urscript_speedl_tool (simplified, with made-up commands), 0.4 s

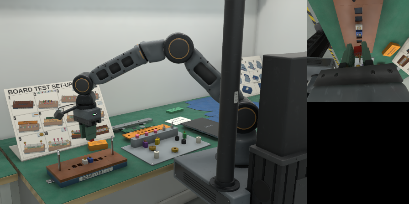R -234 386 1041, 1 100 1, -72 0 69, 21. Base. Camera 1322, 0 25 97, 100 1 0

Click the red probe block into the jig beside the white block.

speedl(in_tool([0.102, 0.021, 0.135, 0.00, 0.01, 0.31]), a=5)
rq_move(228)
set_base([0.000, 0.000, 0.000])
